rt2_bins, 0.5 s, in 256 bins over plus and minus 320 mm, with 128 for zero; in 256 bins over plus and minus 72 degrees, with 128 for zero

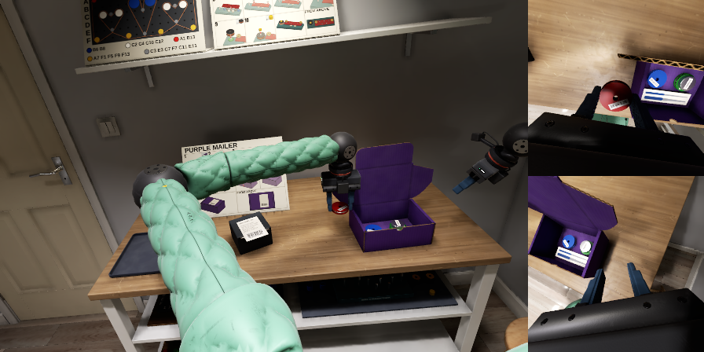R 801 -246 170, 38 37 -85, 63 -78 -6, 40. L 784 123 134, 5 1 -100, 3 -100 0, 53. Base. Camera -25 245 675, 88 12 -45, 8 -99 -11

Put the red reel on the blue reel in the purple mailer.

0 128 128 128 128 128 128 162 137 86 113 128 128 137 156 128 128 128
